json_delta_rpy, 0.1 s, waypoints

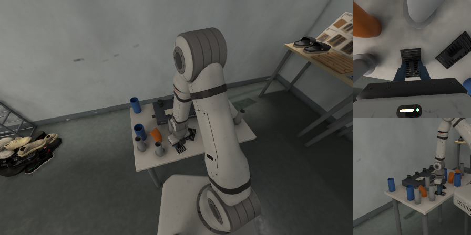R 368 165 16, -1 0 -100, 60 -80 0, 32. Base. Camera -1 155 753, 62 4 -79, 6 -100 0

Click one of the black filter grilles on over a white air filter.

{"arm": {"position": {"x": 0.0, "y": 0.1, "z": 0.1}, "rotation": {"roll": 0.1, "pitch": -0.1, "yaw": 0.6}, "grip": 0.00}, "base": {"forward": 1.1, "left": 0.0, "turn_left": 0.0}}
